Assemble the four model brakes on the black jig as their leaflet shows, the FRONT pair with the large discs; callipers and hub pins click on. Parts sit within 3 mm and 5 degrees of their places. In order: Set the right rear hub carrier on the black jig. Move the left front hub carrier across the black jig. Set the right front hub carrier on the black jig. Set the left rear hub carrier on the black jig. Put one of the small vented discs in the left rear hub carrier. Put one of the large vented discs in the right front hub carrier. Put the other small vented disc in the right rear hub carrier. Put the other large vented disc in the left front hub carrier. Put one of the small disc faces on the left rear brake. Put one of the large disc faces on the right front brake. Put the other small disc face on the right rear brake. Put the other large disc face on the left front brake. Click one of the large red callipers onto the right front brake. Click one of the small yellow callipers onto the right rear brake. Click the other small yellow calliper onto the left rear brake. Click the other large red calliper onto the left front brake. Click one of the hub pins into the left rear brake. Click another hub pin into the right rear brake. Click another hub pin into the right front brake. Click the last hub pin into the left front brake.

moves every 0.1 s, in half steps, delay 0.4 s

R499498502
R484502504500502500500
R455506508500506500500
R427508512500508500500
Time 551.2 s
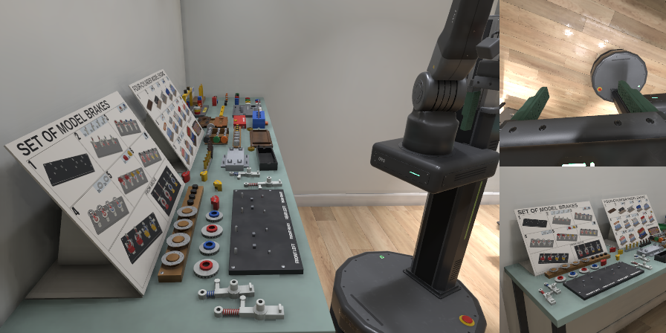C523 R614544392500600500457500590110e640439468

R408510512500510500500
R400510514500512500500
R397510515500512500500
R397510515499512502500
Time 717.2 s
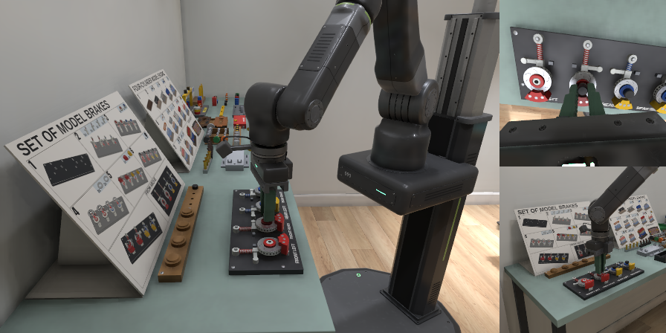C523 R510589397500600500478500597015e560456424

R502500504
R503496502
R502492501
hold
hold
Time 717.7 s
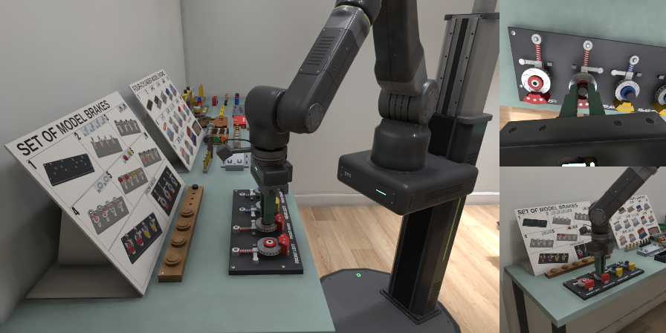C523 R510590397500600500478500597015e559457423

hold
R501502503
R501506503
hold
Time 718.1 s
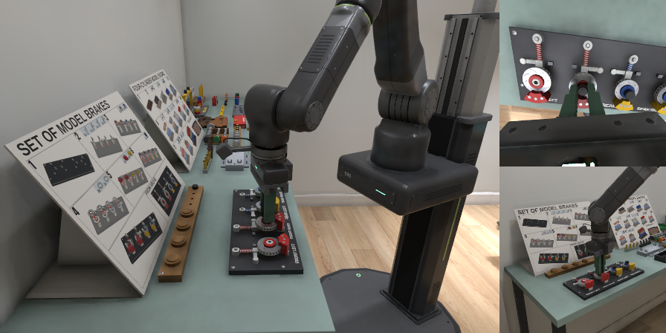C523 R510589397500600500478500597015e560457424

R502500501
hold
hold
R502500501500500500510
R502500501500500500509
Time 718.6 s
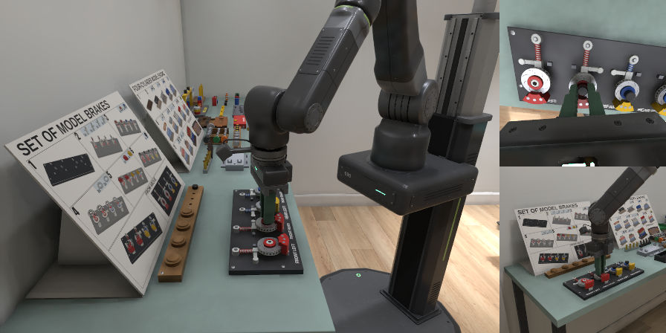C523 R510590398500600500478500597015e559457423

hold
hold
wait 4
R499472506
R492450514
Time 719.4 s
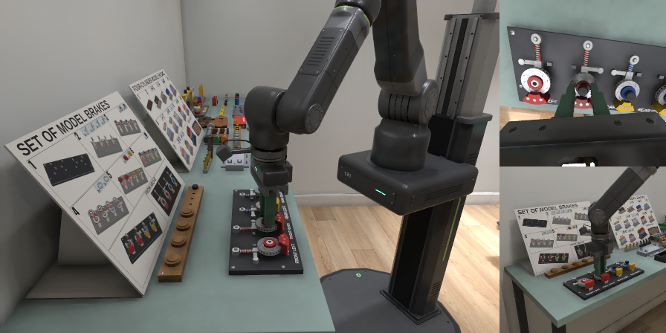C523 R510590397500600500478500597024e559457423

R467456539
R440476564500502500500
R427488578
R427494582
R429494583502502501500
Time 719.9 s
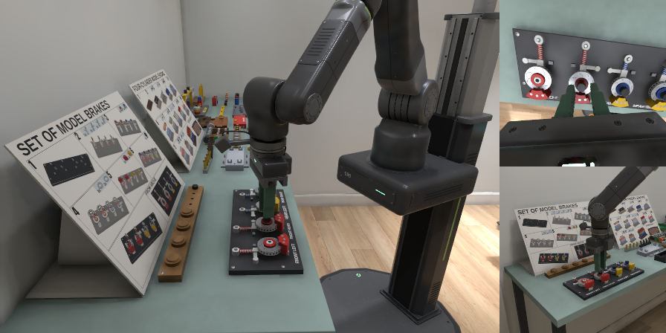C523 R509585399500600500478500597024e561454426

R428494580
R428494580500502500500
R428494580500502500500
R428494580
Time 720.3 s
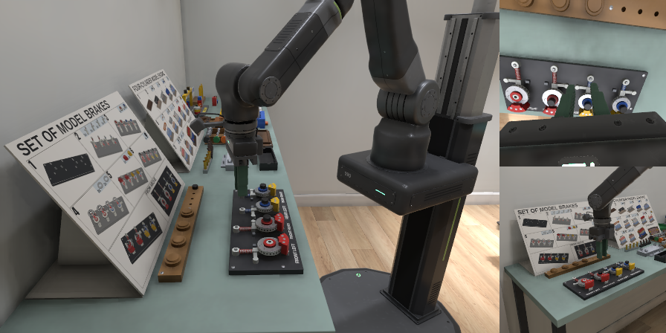C523 R494581414500600500478500598024e554455435

R433496576
R448508560501502503500
R467520539
R485516517
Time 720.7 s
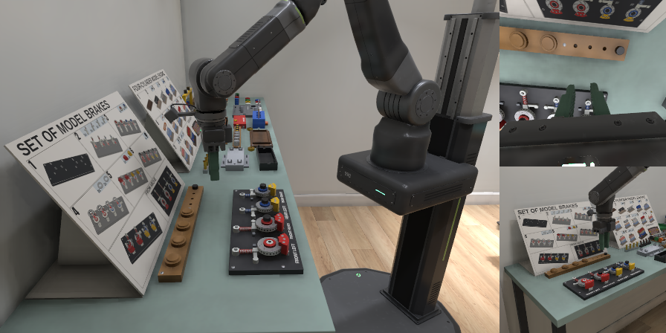C523 R477580432501600500480500598024e544458443

hold
R500498500500500500500
hold
R503498499
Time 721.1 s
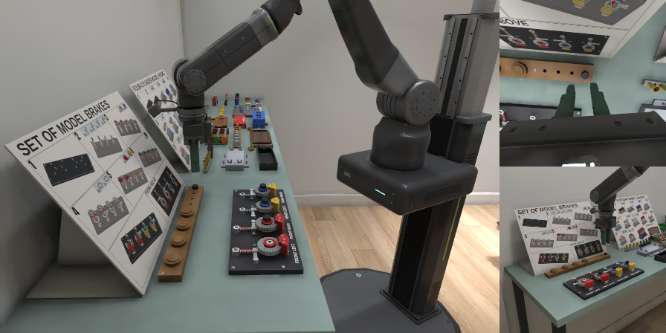C523 R465582446500600500481500598024e536463449

R503502499
R503518499
R503534499
R503540499
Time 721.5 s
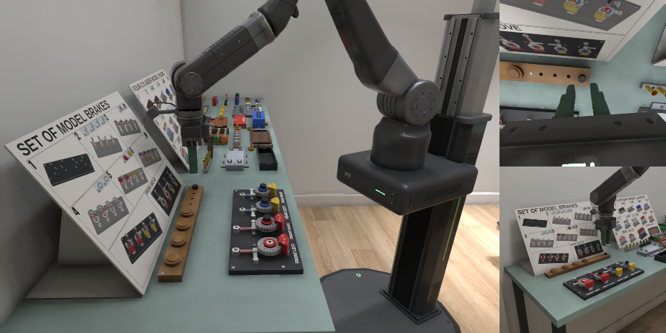C523 R465583446500600500481500598024e535464450

R502538501
R502532501
R502526501
R503514499
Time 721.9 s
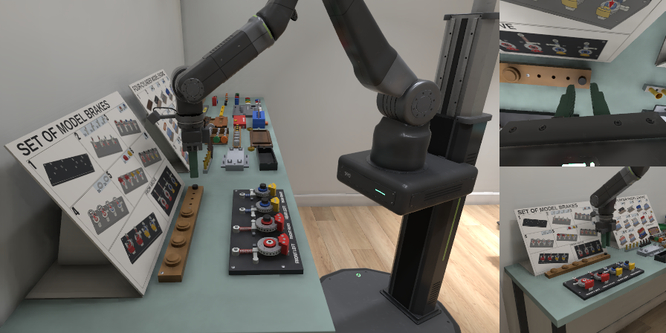C523 R465587446500600500481500598024e533466449

hold
hold
hold
R502498501500500500476
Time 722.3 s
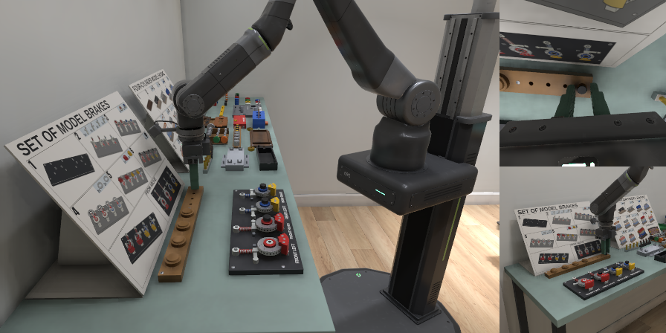C523 R465595446500600500481500598024e530470448

hold
hold
hold
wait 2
R503486499
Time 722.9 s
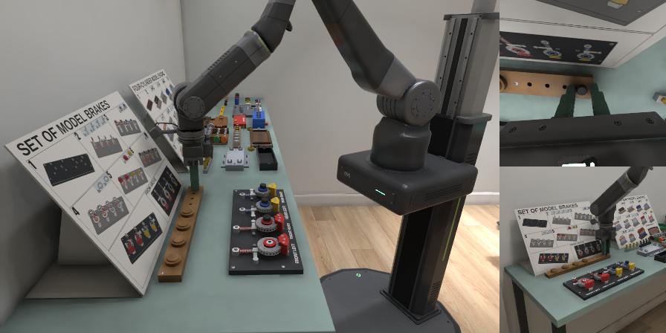C523 R465595446500600500481500598024e529470448

R504464498
R513450482
R530450455
R545464434
R555480421
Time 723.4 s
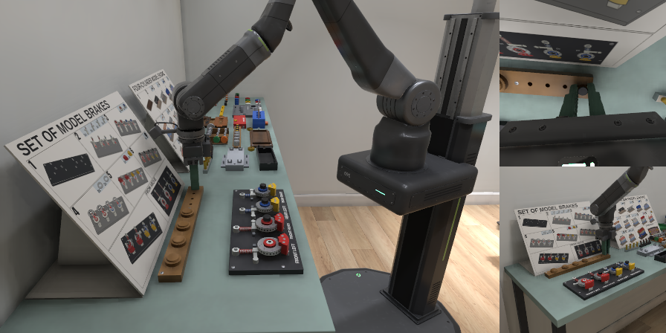C523 R465594446500600500481500598015e530469448

R560492417
R558494416
R557494417
R558496416
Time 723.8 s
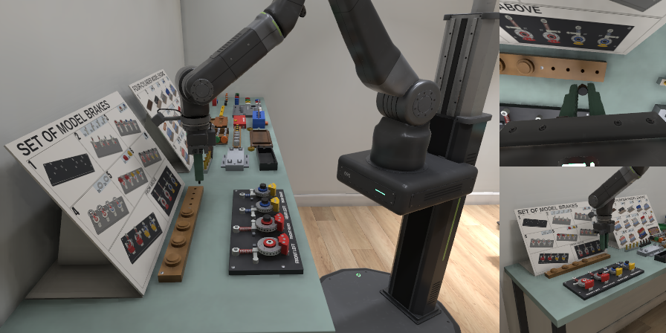C523 R470585437500600500481500598015e538463445

R558496416
R557494417
R557494417
R557494417
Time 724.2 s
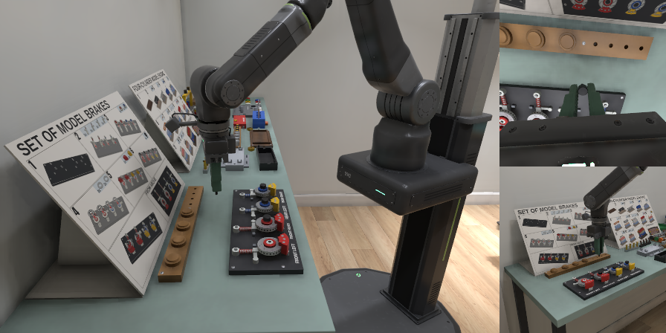C523 R483583419500600500481500598015e547459436

R557494417
R557494417
R550504429
R535518453
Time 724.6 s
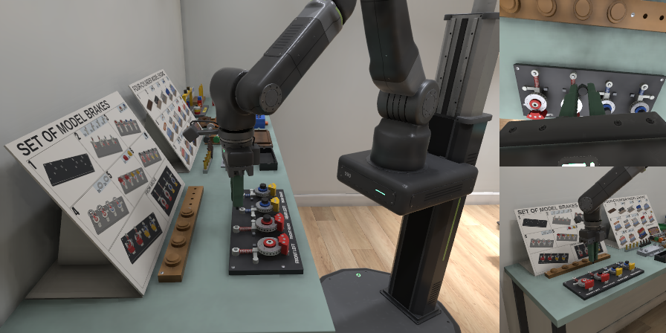C523 R496582400500600500481500598015e555457427

R520520475
hold
hold
hold
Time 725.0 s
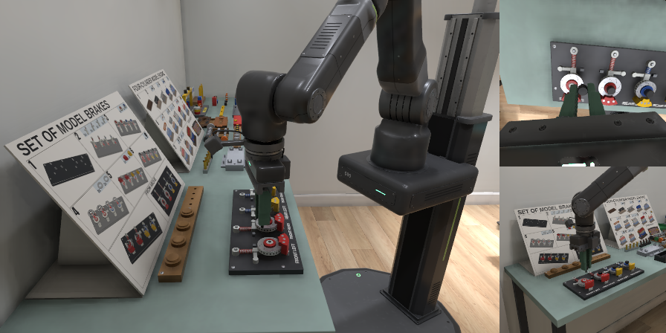C523 R508582382500600500481500598015e562458419

hold
hold
hold
hold
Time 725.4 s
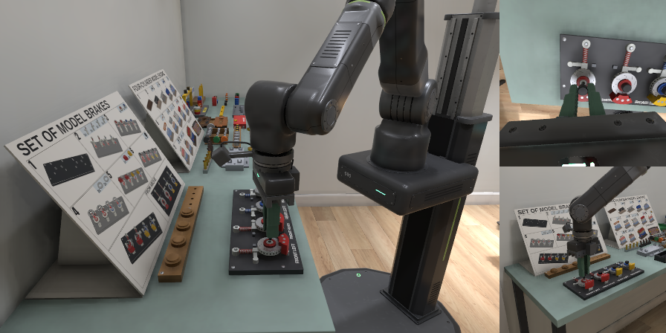C523 R511585378500600500481500598015e563459416

hold
R499508502
R499518502
R501520503
R502522504
R502530504
R502534504
R501526505
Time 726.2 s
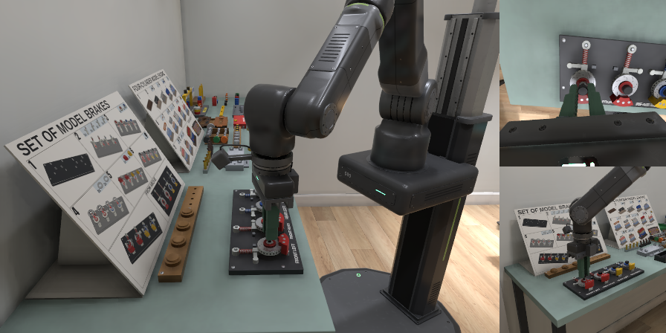C523 R510587378500600500481500598015e562460415

R501508503
R501502503
R501496503
R501492503
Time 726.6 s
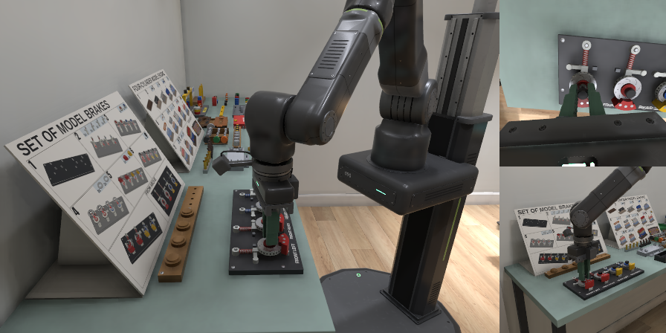C523 R510590379500600500481500598015e561462414

R501490503
R501492503
hold
hold
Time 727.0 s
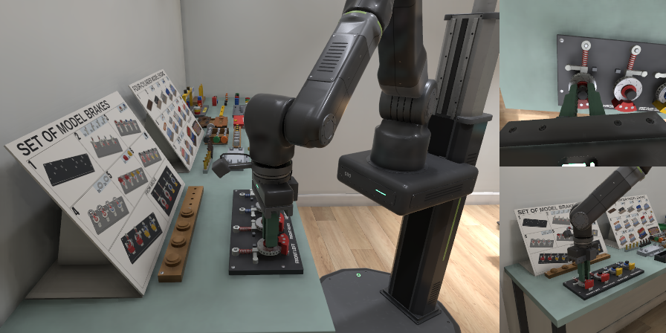C523 R510590379500600500481500598015e561462414

R502494501
R502492501
hold
hold
hold
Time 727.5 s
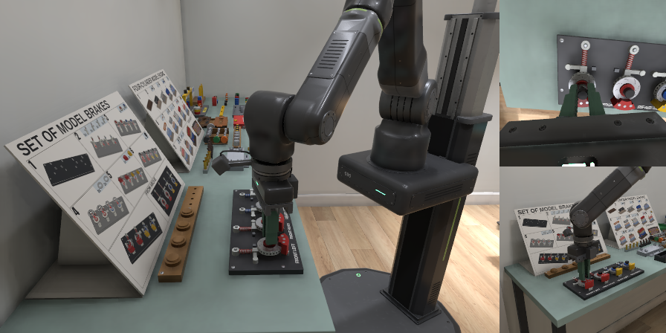C523 R510589379500600500481500598015e561461415

hold
R500500500
R500504500
R502506501
R501504503
R501504503
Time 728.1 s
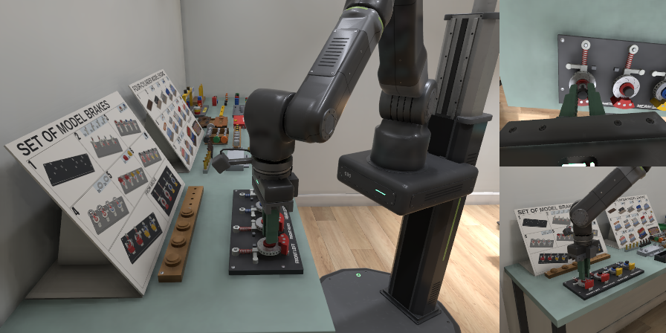C523 R510588379500600500481500598015e561461415

hold
hold
hold
R501500503500500500510
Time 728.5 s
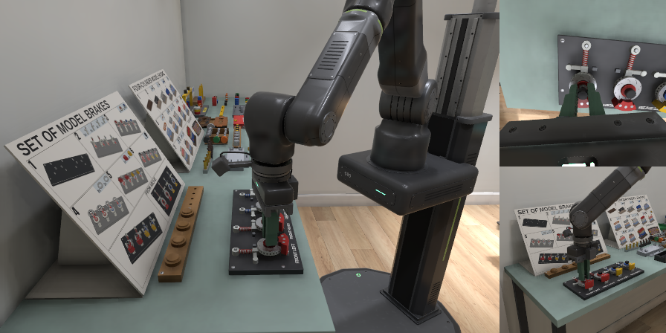C523 R510589378500600500481500598015e561462414

R501500503500500500509
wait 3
R502498501
hold
hold
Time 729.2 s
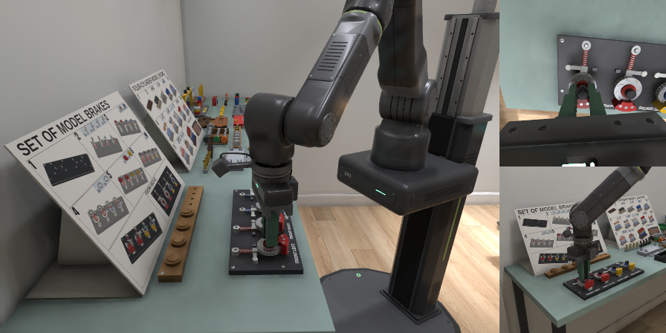C523 R510590378500600500481500598024e561462414

hold
hold
R501496503
R501492503
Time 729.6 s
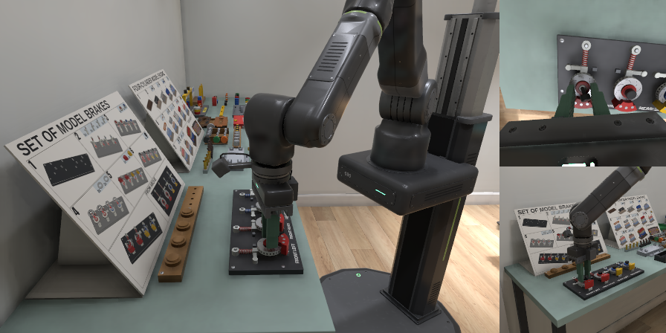C523 R510590378500600500481500598024e561462414

R502490501
R502486501
R501488503
R501494503
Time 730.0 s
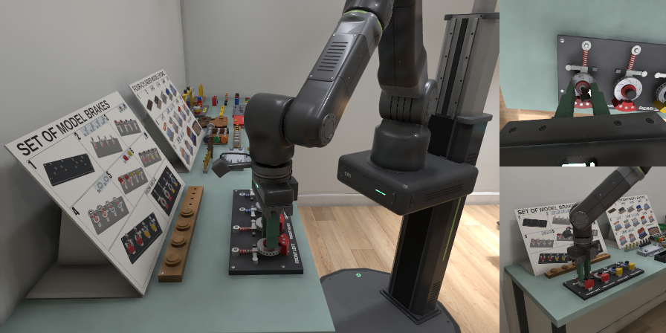C523 R510590378500600500481500598024e561462414

hold
hold
R502498501500490500500
R503498502500482500500
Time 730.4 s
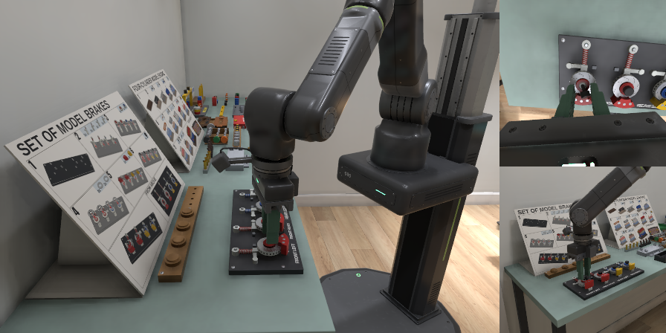C523 R510587378500600500481500598024e562461415

R505498503500488500500
R507498504
R509498505
R511498504
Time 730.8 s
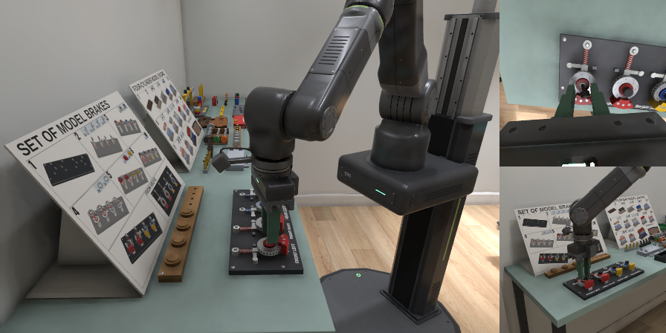C523 R510587378500600500476500597024e562461415

R510500503
R507500504
R505498503
hold
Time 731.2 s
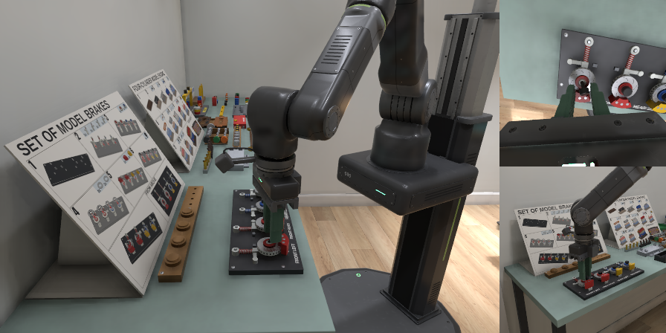C523 R512587379500600500473500596024e562460415

hold
hold
R500500504499486502500
R500500504499472502500
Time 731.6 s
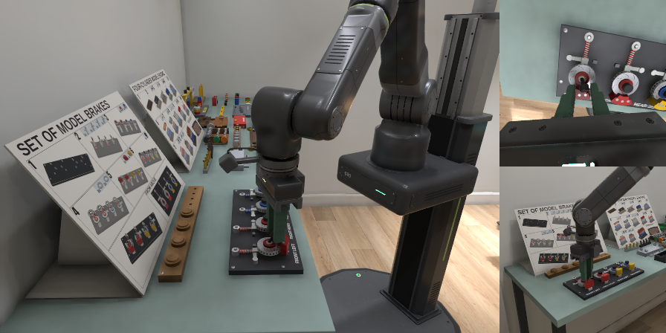C523 R513587379500600500473500596024e563460416

R500500504500470500500
R500500504500472500500
R500500504500482500500
hold
hold
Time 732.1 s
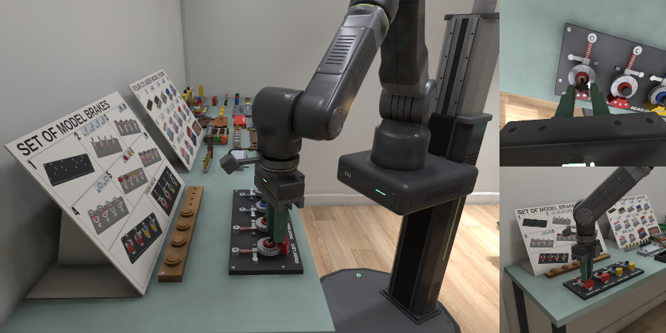C523 R513588379499600500463500593024e563459416

R502498501500500500497
hold
hold
R501500503500502500496
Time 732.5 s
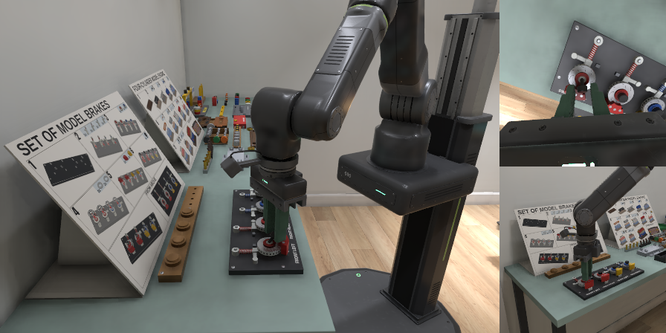C523 R513588380500600500450500587024e563460416

hold
R501498503500500500497
hold
R502498501500500500497
hold
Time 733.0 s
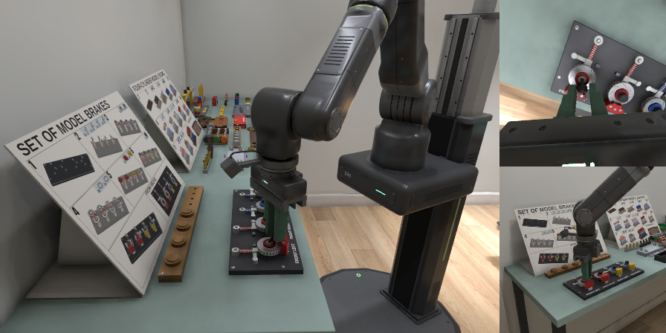C523 R513588380500600500451500587020e563460416

hold
hold
hold
R499498502
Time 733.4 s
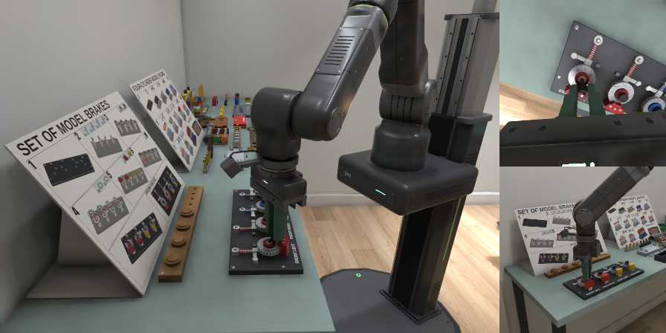C523 R513588380500600500451500587016e563460416

R497498501
hold
R496498500
R494498499
R494498499
R495498497
R495498497
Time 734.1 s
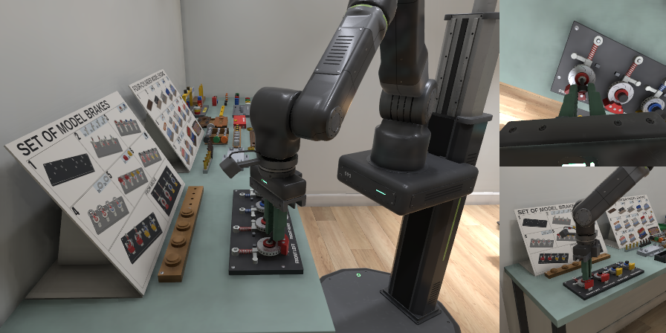C523 R513588380500600501451500587016e563460416

R496500500
hold
hold
R497502501
